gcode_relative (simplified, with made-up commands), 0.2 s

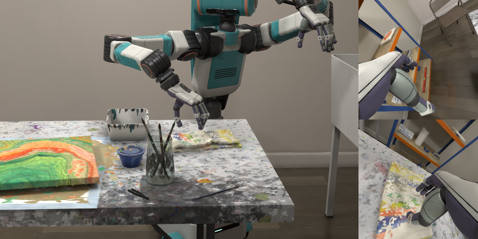R 534 -487 825, 0 2 -100, 73 68 2, 55, tips 15 13 122, 21 83 122, 4 83 123, -13 83 120, -28 84 106. L 637 -67 1047, 0 0 -100, -100 0 0, 93, tips 15 10 122, 21 -103 119, 4 -105 123, -13 -106 119, -28 -102 98. Camera 2002 -1551 1355, -79 55 -27, 57 82 0

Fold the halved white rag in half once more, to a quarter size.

T1 G91 G1 X-3.7 Y-21.5 Z-2.1 A0.9 B-0.7 C7.5 S56.4
